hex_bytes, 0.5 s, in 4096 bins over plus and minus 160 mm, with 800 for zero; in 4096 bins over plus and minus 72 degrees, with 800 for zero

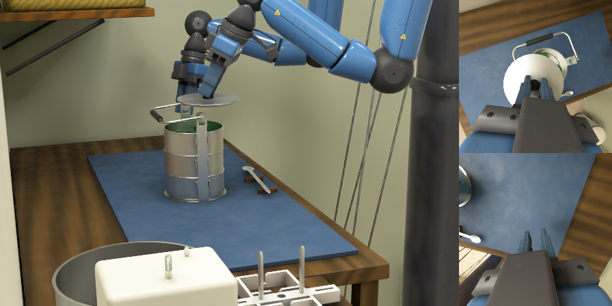R -124 380 1885, -19 97 -18, -68 0 74, 20. L -50 265 1529, -44 89 10, 21 0 98, 21. Base. Camera 523, 0 26 97, 100 1 0

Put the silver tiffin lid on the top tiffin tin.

800800800800800800C879719B998F8017E8813FF1800800800
